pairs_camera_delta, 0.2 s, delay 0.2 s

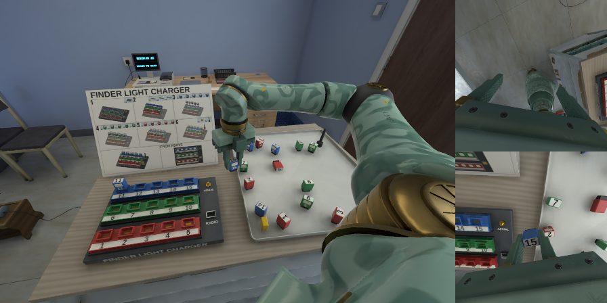R 17 36 534, 0 79 62, 91 -26 33, 29. L -473 271 41, 0 79 62, 44 -55 70, 110. Base. Head -44 39. Camera 469, 0 -78 -62

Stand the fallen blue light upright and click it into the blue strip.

R: position x=-107 y=+3 z=-18 rotation rx=+0.4 ry=+10.3 rz=+8.7 grip=-10 | L: position x=+0 y=+0 z=+0 rotation rx=+0.1 ry=+0.1 rz=-0.1 | base forward=+0 left=+0 turn_left=+0.0
